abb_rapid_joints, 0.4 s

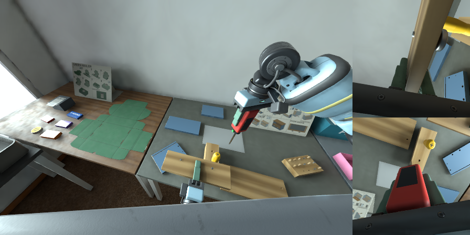R joints 89 51 -58 116 -89 113 51, 408 -259 1114, 1 0 -100, -20 98 0, 42. L joints 31 8 -90 114 -68 -77 -15, 313 -96 975, 95 -30 1, 1 -1 -100, 16. Torso joints 496. Base. Head -3 45. Camera 126 -4 1423, 71 -4 -70, -5 -100 0
T_ROB_R: MoveAbsJ [89.4,51.2,-57.7,115.8,-88.7,113.0,51.0], vmax, fine, tool0;
T_ROB_R: g_MoveTo 41.8;
T_ROB_L: MoveAbsJ [31.1,8.2,-89.5,113.7,-68.3,-77.5,-14.7], vmax, fine, tool0;
T_ROB_L: g_MoveTo 15.9;
Set_torso [495.9];
Set_base [0.0,0.0,0.0];
Set_head [-3.0,44.6];

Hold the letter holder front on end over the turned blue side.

T_ROB_R: MoveAbsJ [89.4,51.3,-57.6,115.9,-88.5,113.1,51.0], vmax, fine, tool0;
T_ROB_R: g_MoveTo 32.1;
T_ROB_L: MoveAbsJ [31.0,8.1,-89.6,113.7,-68.4,-77.5,-14.8], vmax, fine, tool0;
T_ROB_L: g_MoveTo 0.0;
Set_base [8.3,15.4,-0.1];
